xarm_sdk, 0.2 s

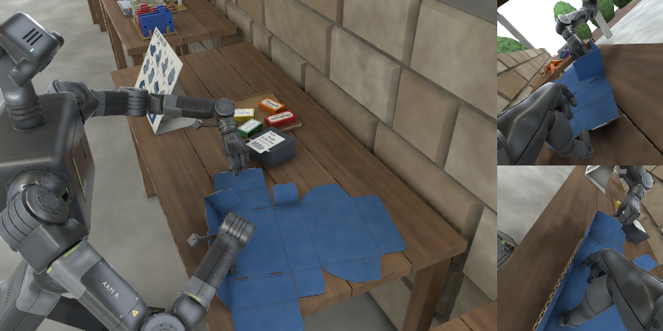R 391 -63 15, 1 2 -100, 3 100 2, 67, tips 18 -11 122, 15 98 126, 6 44 75, -10 40 66, -21 39 60. L 460 253 30, 2 -35 -94, -3 94 -35, 30, tips 16 -16 107, 16 -77 108, 6 -44 74, -10 -40 66, -21 -39 60. Base. Camera 322 -920 973, 13 78 -61, 98 -20 -6
right.set_servo_cartesian([391.0, -62.7, 14.5, 178.9, 0.3, 178.2])
right.set_gripper_position(592)
right.move_thumb(17.6, -11.1, 122.5)
right.move_index(15.5, 97.9, 125.6)
right.move_middle(6.0, 43.7, 74.7)
right.move_ring(-9.7, 40.5, 66.3)
right.move_little(-21.1, 38.9, 60.0)
left.set_servo_cartesian([460.4, 253.4, 30.2, -159.4, 0.2, -177.9])
left.set_gripper_position(263)
left.move_thumb(16.0, -15.8, 107.0)
left.move_index(16.0, -77.3, 107.5)
left.move_middle(6.0, -43.6, 74.1)
left.move_ring(-9.9, -40.2, 66.0)
left.move_little(-21.4, -39.2, 59.6)
base.move(0.0, 0.0, 0.0)

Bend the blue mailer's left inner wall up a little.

right.set_servo_cartesian([389.2, -64.3, 3.5, 180.0, -0.1, 178.2])
right.set_gripper_position(459)
right.move_thumb(18.4, -8.6, 123.0)
right.move_index(15.5, 94.2, 126.3)
right.move_middle(6.0, 43.7, 74.6)
right.move_ring(-9.8, 40.5, 66.2)
right.move_little(-20.6, 38.9, 60.0)
left.set_servo_cartesian([460.0, 250.5, 32.8, -158.5, 0.1, -178.1])
left.set_gripper_position(249)
left.move_thumb(16.2, -16.2, 106.1)
left.move_index(15.4, -77.7, 107.8)
left.move_middle(6.0, -43.6, 74.0)
left.move_little(-21.1, -39.2, 59.7)
